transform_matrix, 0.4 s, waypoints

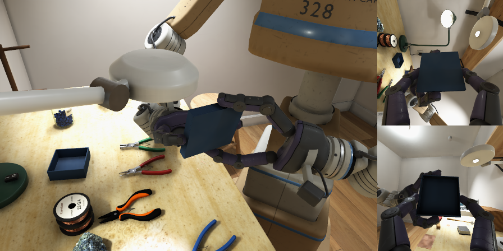R 506 -146 243, 49 75 45, 83 -56 3, 79, tips 0 -50 146, 0 46 147. L 502 -129 252, 28 -95 14, 10 17 98, 83, tips 0 52 146, 0 -48 147. Camera 802 -35 470, -74 -35 -57, -46 89 4
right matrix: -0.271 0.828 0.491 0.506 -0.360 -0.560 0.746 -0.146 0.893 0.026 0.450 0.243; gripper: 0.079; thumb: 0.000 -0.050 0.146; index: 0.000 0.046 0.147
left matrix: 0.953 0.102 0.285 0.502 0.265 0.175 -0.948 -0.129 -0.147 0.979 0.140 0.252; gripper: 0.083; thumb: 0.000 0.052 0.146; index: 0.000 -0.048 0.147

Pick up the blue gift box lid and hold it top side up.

right matrix: -0.271 0.828 0.491 0.506 -0.357 -0.560 0.748 -0.147 0.894 0.027 0.447 0.243; gripper: 0.081; thumb: 0.000 -0.052 0.146; index: 0.000 0.048 0.147
left matrix: 0.953 0.101 0.285 0.503 0.264 0.176 -0.948 -0.130 -0.146 0.979 0.141 0.253; gripper: 0.065; thumb: 0.000 0.039 0.146; index: 0.000 -0.027 0.145
